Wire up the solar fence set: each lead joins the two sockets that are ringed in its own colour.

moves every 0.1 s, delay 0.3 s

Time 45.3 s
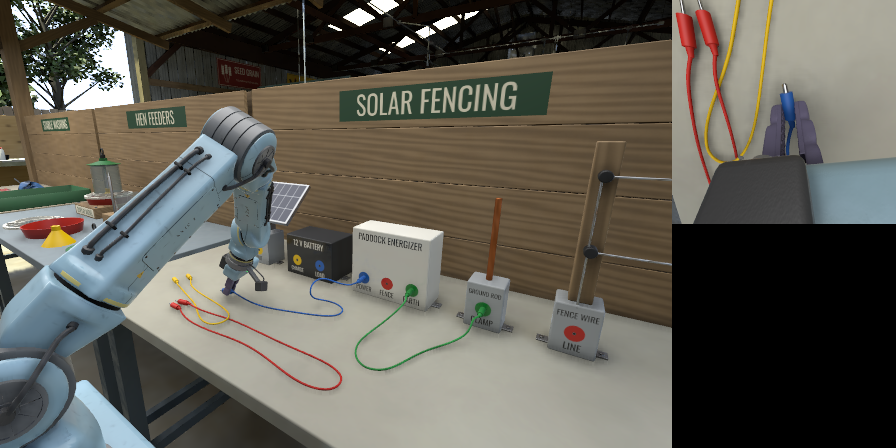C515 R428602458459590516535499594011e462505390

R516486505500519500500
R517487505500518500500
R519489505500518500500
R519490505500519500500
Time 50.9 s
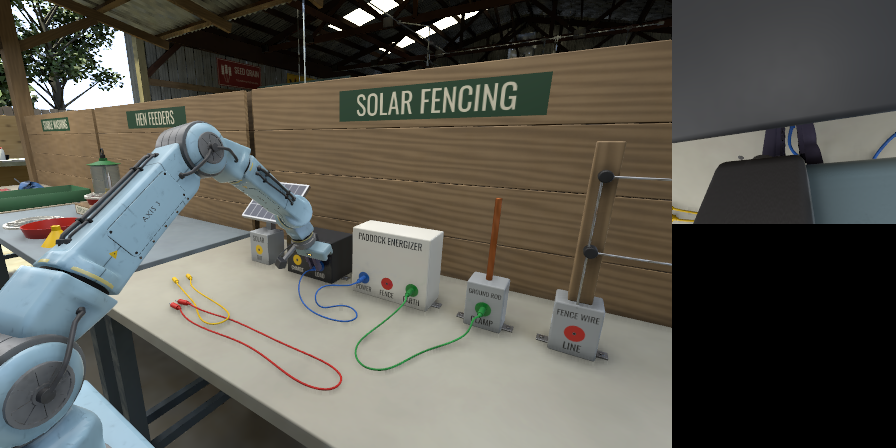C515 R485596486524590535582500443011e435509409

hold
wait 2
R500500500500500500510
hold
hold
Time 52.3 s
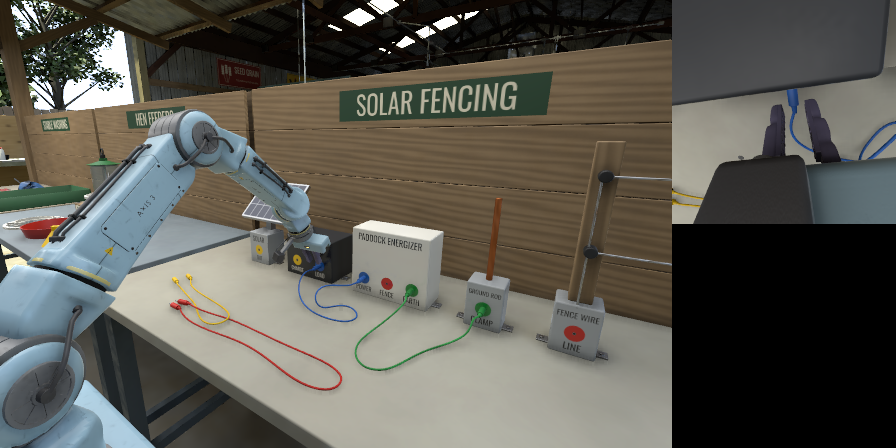C515 R482588484522590538587500450022e435504405

R449500501500482500500
R450503503500482500500
R448504504500482501500
R448505504499482501500
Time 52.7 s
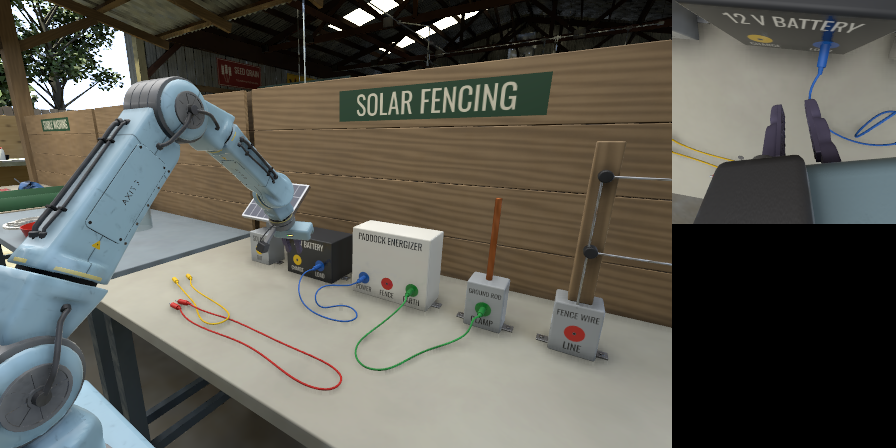C515 R467580478512590543596500474022e433492393

R449504505500482500500
R448504505500482500500
R450504504500483500500
R449505504500482500500
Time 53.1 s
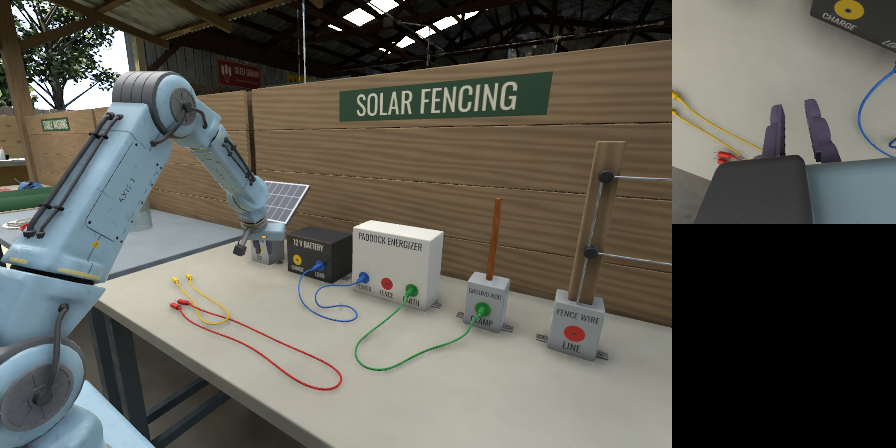C515 R444582479500590544600500501022e430490392

R448505504500482501500
R448505503500482501500
R449506503500483500500
R449508504500483500500
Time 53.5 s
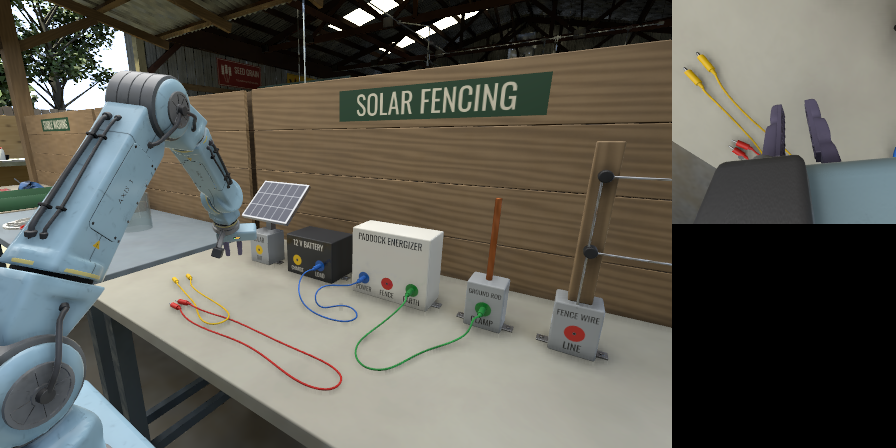C515 R421584481488590542596500528022e427490393

R453513505500483500500
R461518505500485500500
R475521505500491501500
R487521504500496501500
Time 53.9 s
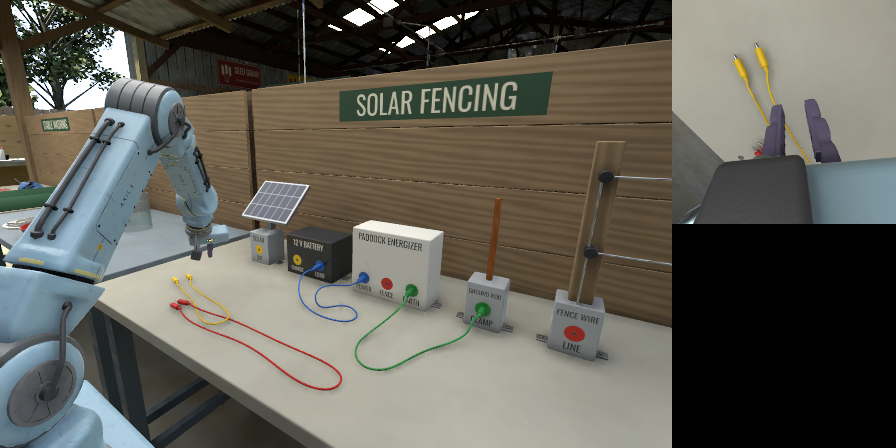C515 R399587482478590537585500552022e423493397

R497512502
R499503500
hold
hold
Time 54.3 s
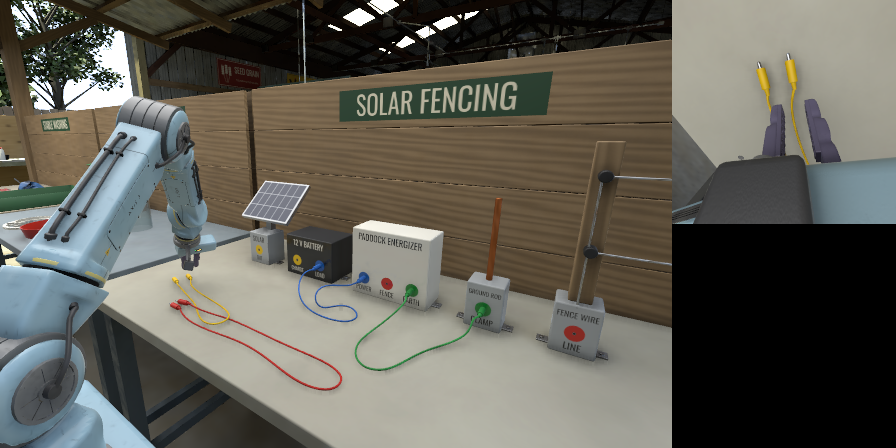C515 R390596483473590534579500562022e421499404

R496506508
R492513515
R490519518500499500500
R491521516
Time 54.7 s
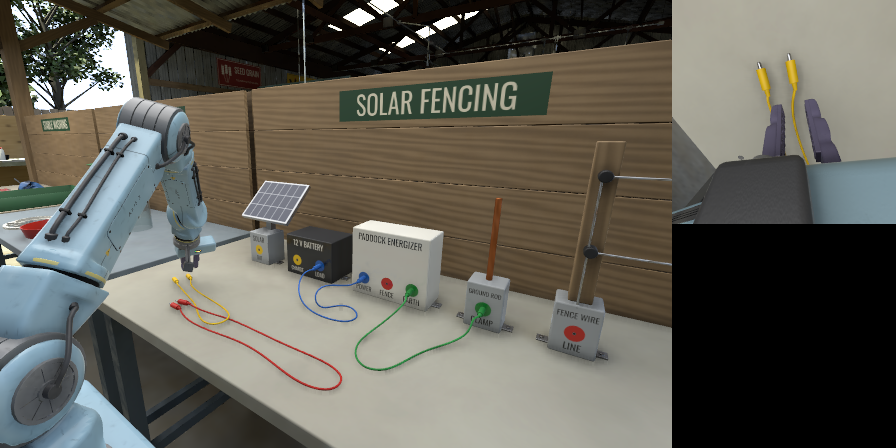C515 R389596484473590534579500562022e421500404

R494521510
R497517503
R500509500
hold
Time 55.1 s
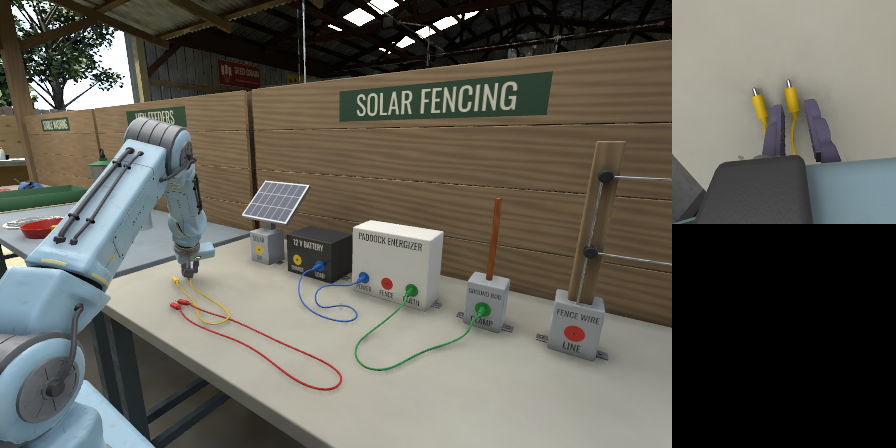C515 R385604491472590534578500562022e418507411

hold
R500502500500500500479
hold
hold
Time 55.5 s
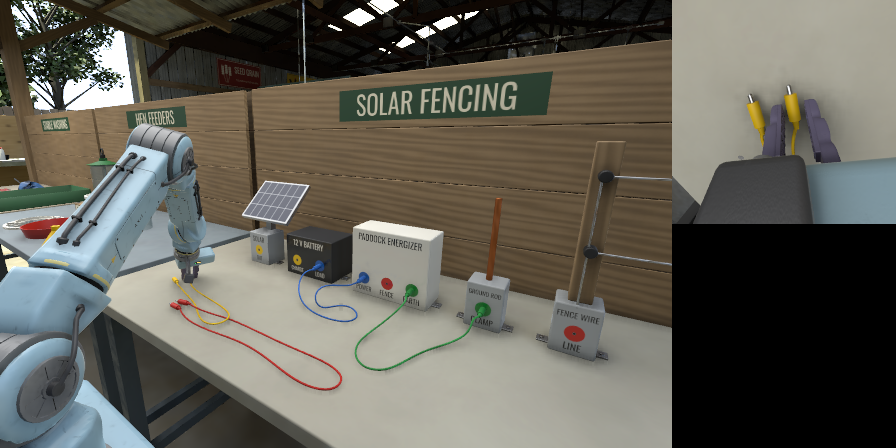C515 R385607491473590534578500562021e418510413

hold
hold
hold
R499493499499501500500
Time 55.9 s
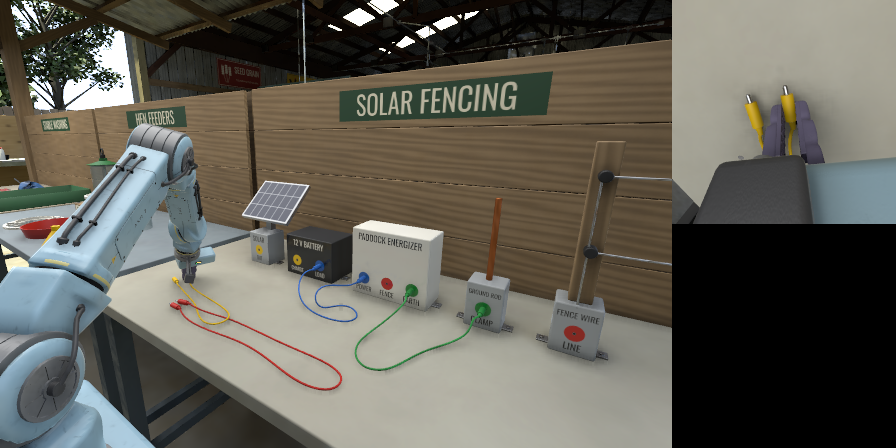C515 R385607491473590535578499562012e418510413

R499478499499502500500
R501461500500504500500
R502451500500506500500
R501447501500507500500
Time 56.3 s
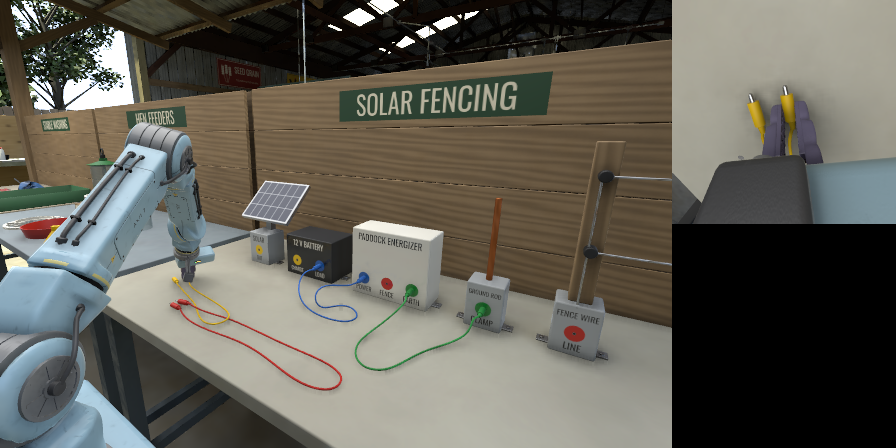C515 R385605491473590534579500561011e418509413

R501446501500508500500
R502445501500508500500
R502446500500507500500
R503447500500508500500
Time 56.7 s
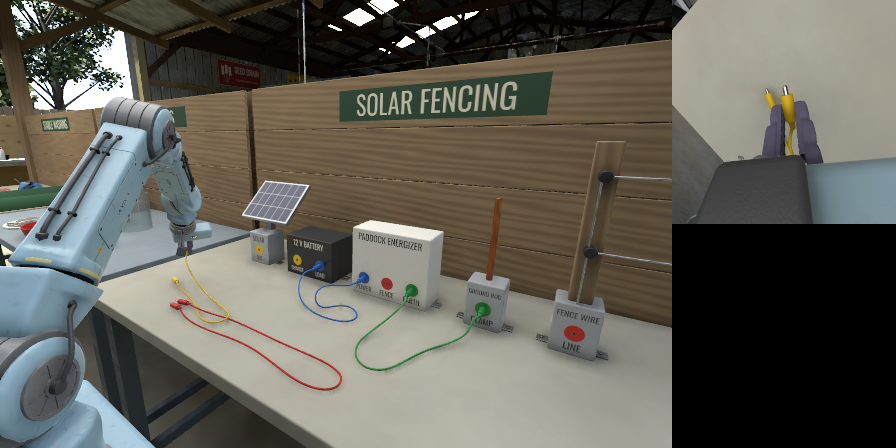C515 R385584491476590537584500554011e414499405

R503446500500508500500
R503446501500508500500
R504447501499507499500
R505446500499508499500
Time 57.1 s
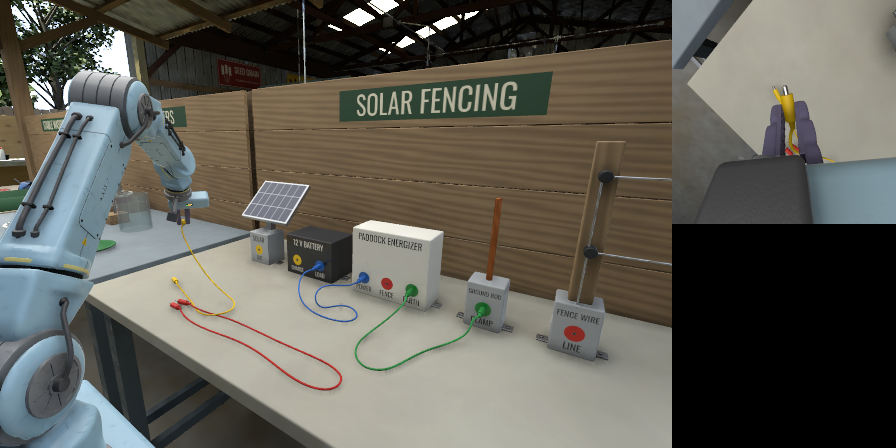C515 R387560491481590540590500543011e410490395

R505447500500508500500
R506447500500508500500
R506447500500508500500
R507447500500507500500
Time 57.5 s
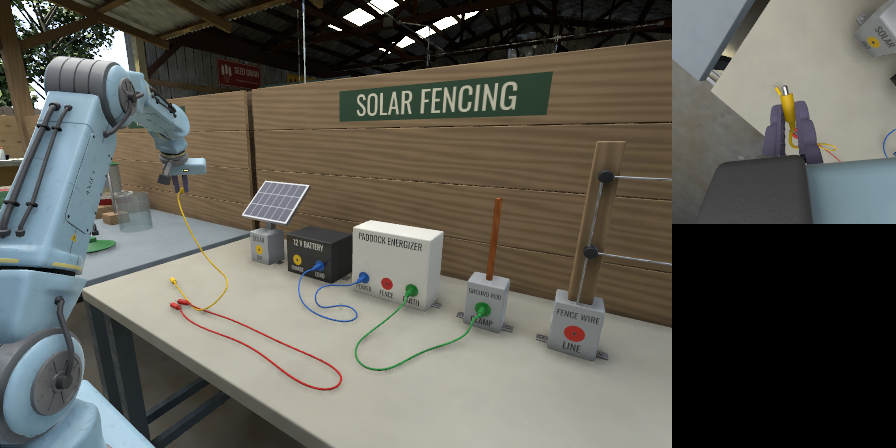C515 R388536491486590541595500532011e407486390

R509447500500507500500
R511452499500507500500
R513458496500507500500
R516464494500506500500
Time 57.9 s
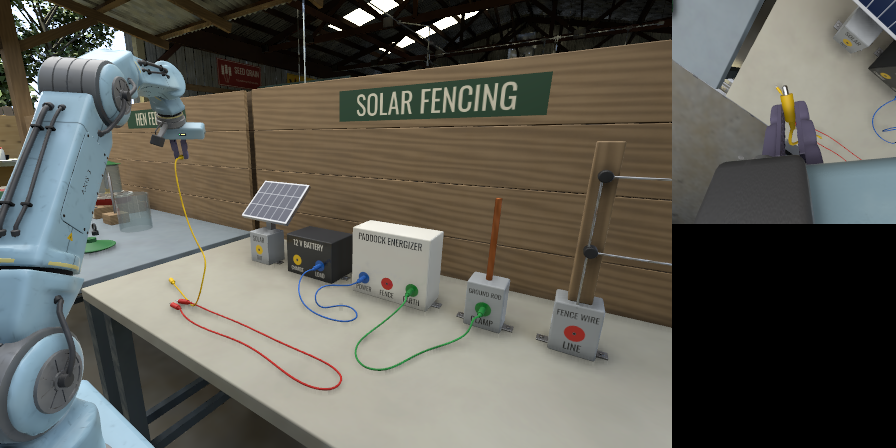C515 R391512490491590543598500521011e405486390

R523467487500506500500
R532471480500507500500
R542482483500507500500
R549497496500507500500
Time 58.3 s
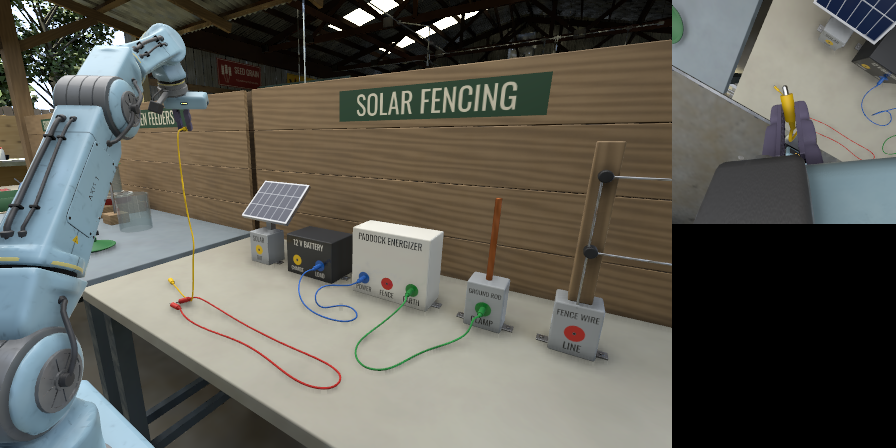C515 R398494488495590544599500511011e404491396

R549514506499508500500
R547523507500508500500
R541529502500507500500
R534533498500507500500
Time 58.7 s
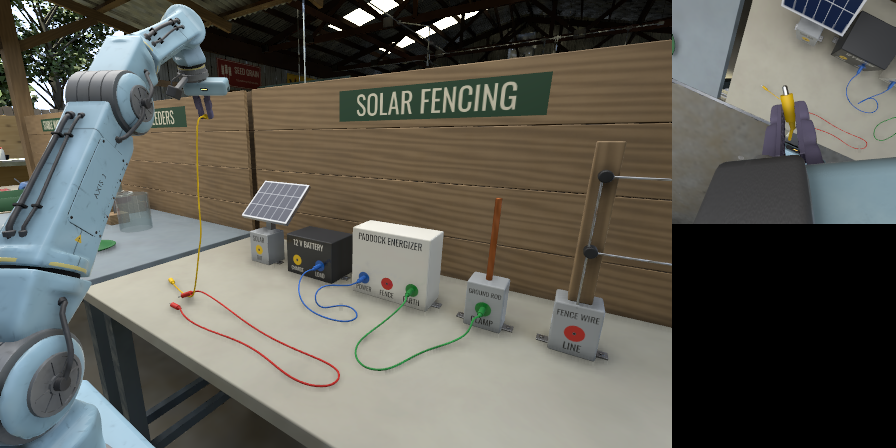C515 R416489484500590544600500500011e411489394

R529537495500507500500
R527543495500508500500
R524548496500508499500
R519550496500508499500e498495492
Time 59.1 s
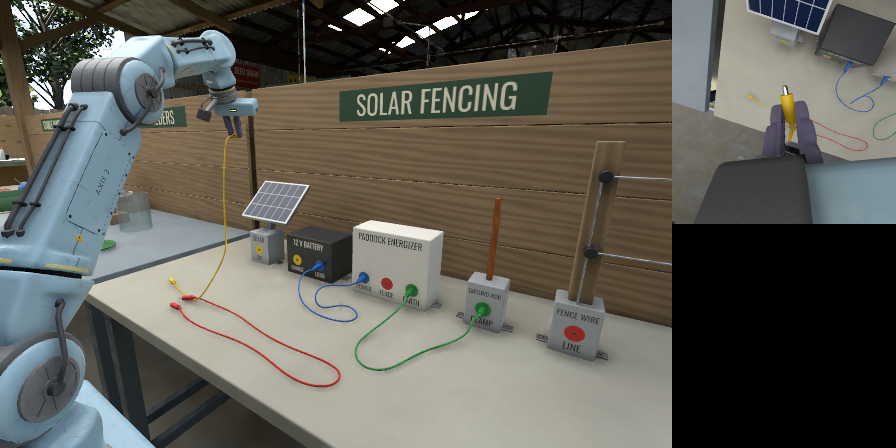C515 R433503485504590543599500489011e418486389

R516552496500508500500
R513552498500508500500
R511553498500508500500
R508554498500508500500
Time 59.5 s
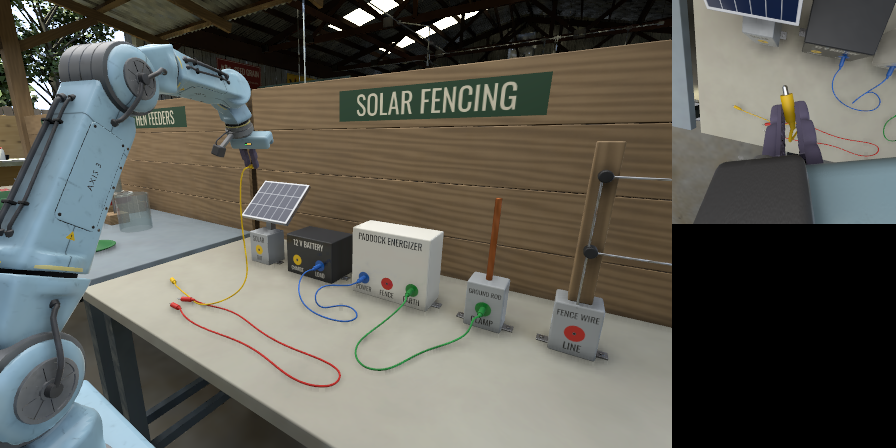C515 R443524484510590543597500477011e419482383

R507552499500508499500
R507553499500508499500
R507554500500508500500
R508553500500507500500
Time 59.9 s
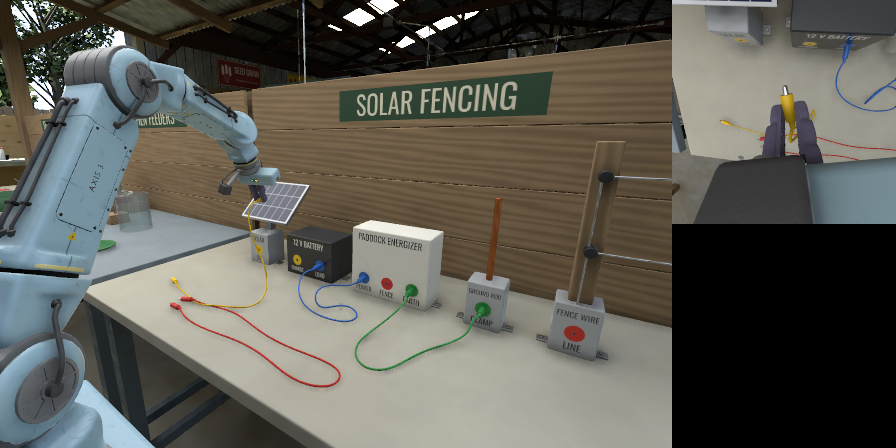C515 R448547483515590541594500466011e419483385

R509552502500507500500
R509553503500508500500
R512550509500508500500
R517546518500508500500
